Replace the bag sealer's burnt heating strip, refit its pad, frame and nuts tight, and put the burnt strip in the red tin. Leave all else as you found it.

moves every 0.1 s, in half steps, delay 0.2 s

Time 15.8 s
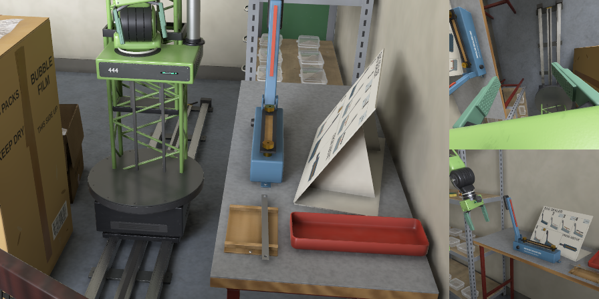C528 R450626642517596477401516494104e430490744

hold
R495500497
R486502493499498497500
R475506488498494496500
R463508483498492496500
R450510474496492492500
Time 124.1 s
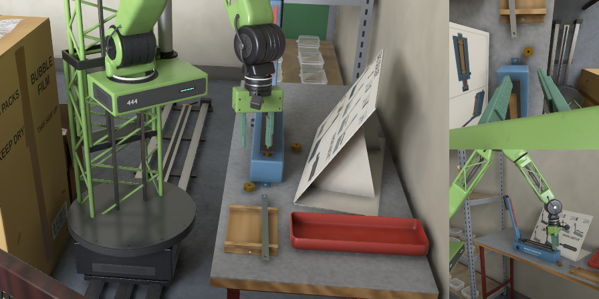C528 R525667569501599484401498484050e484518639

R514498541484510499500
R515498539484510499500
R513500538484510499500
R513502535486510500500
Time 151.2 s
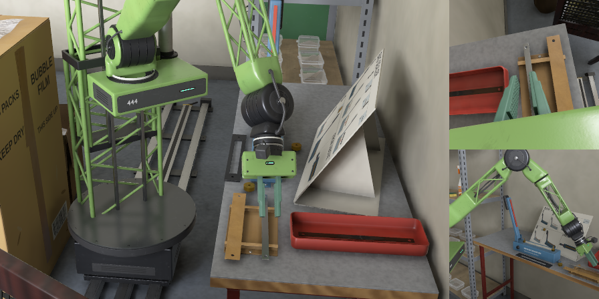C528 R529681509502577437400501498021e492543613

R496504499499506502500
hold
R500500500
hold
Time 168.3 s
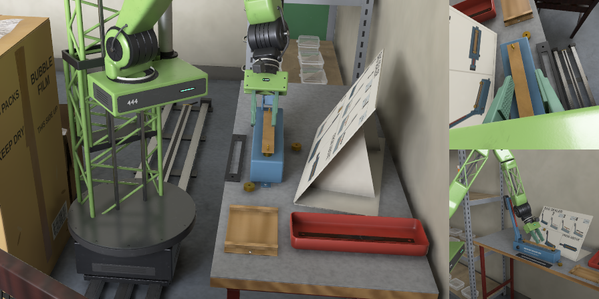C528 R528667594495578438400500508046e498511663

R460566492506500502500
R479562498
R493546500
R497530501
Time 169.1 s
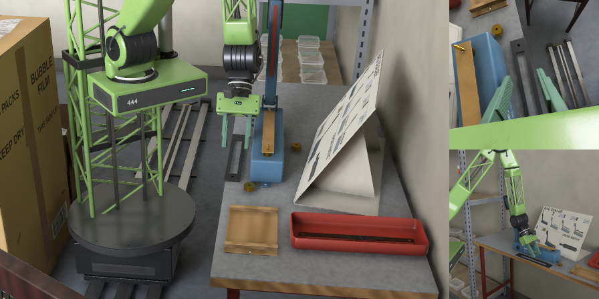C528 R513683592495582443400500509047e498519648

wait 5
R500506500
R500512500
R500522500
R500530500
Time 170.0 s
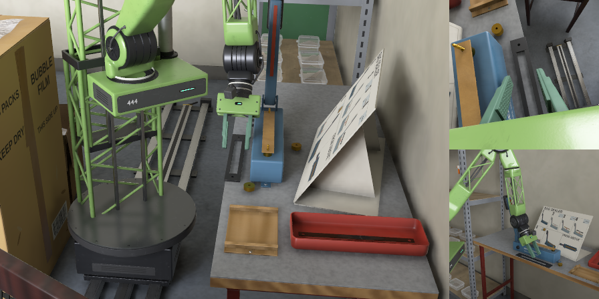C528 R513684592495582443400500509047e499519647

R502530501
R500524500
R500514500
R500512500
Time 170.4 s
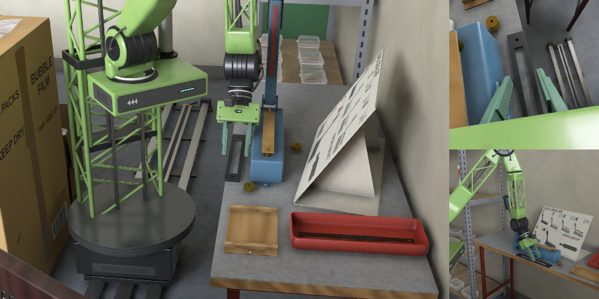C528 R513690592494582443400500509047e503525643

hold
hold
hold
R500502500500500500480
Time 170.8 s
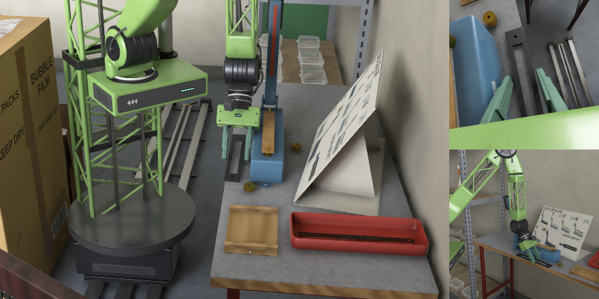C528 R513692592495582443400500509047e504526642

hold
hold
hold
hold
hold
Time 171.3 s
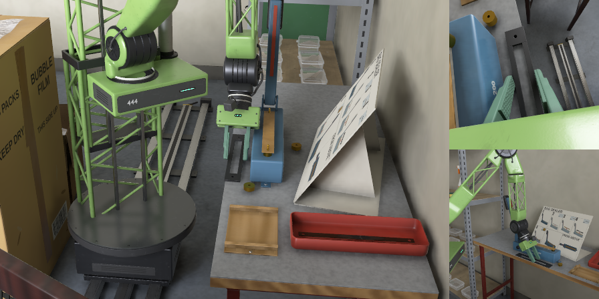C528 R513692592495582443400500509039e504526642

hold
hold
R500492500
R500480500
R500460500
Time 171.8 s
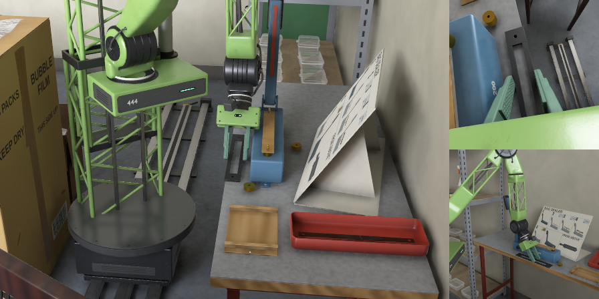C528 R513692592495582443400500509038e504526642

R502444501
R506424502
R511412502
R524408504
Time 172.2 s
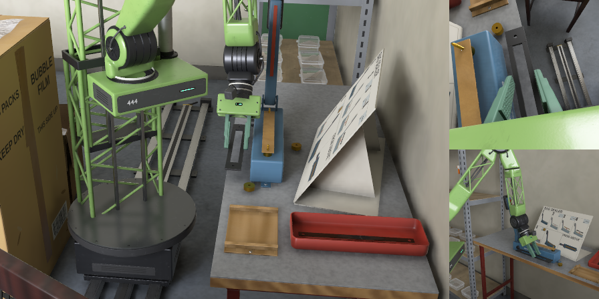C528 R514679592495582443400500509038e497516651

R542414506
R565446510
R579480512500498500500
R571514509
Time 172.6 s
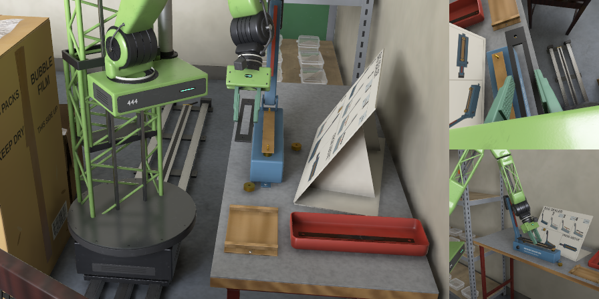C528 R522662594495582443400500509038e490507665

R549528506
R525530502
R509524501
hold
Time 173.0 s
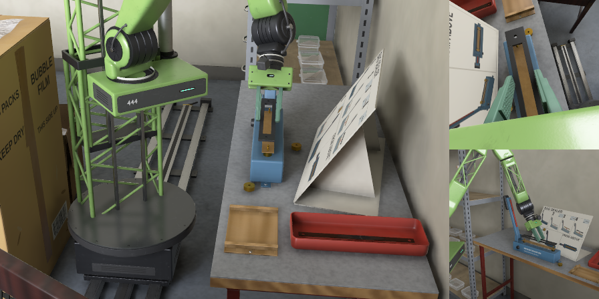C528 R534667595495582443400500508038e499511664

R500504500
hold
hold
R499504502
R500508500
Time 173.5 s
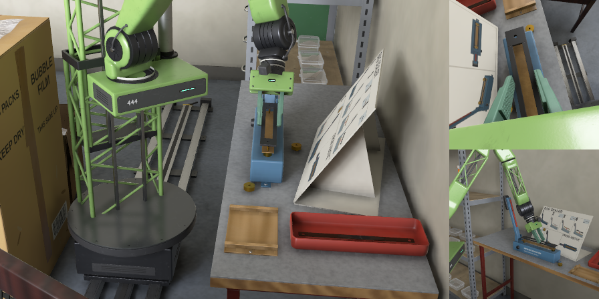C528 R534668595495582443400500508038e500512664

R500510500
R500510500
hold
R500502500
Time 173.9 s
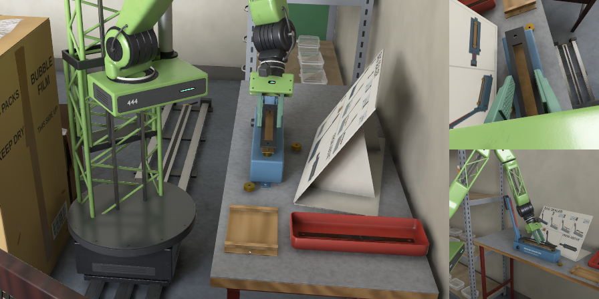C528 R534670595495582443400500508038e501513662

hold
hold
R500504500
R500510500
R500512500
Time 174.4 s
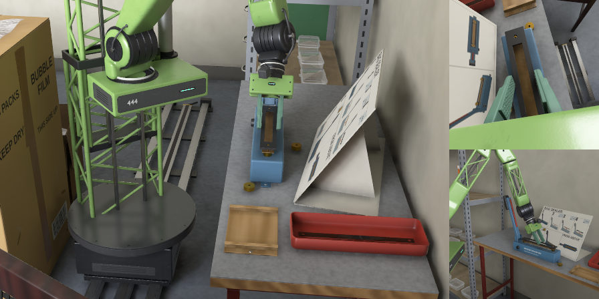C528 R534671595495582443400500508038e502513662

R500510500500500500510
R500506500
hold
hold
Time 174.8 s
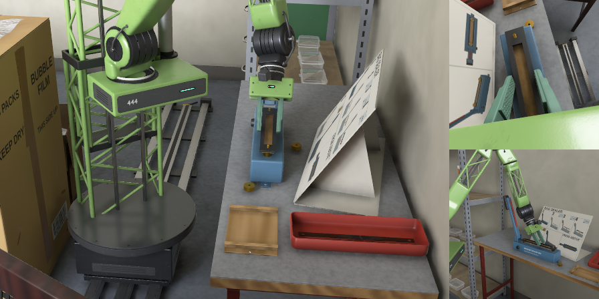C528 R534673595495582443400500508043e503515661

hold
hold
R500492500
R500482500
R497470493504498501500
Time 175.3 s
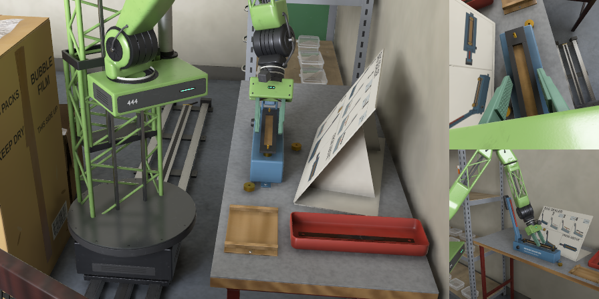C528 R534673595495582443400500508049e503515661

R493466481509494501489
R490474472513492502500
R489488466516492501500
R489494466516492501500
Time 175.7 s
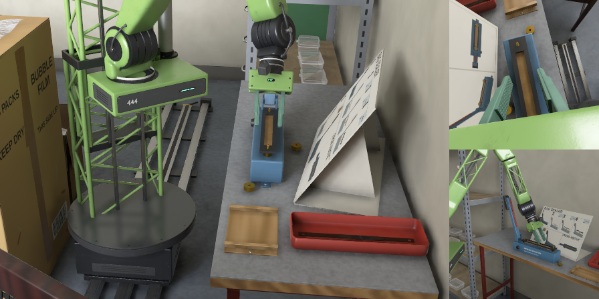C528 R533666592496585447400499505039e496510662

R488494468516492501500
R491496467516492501500
R490500469516492501500
R490500469514492500500
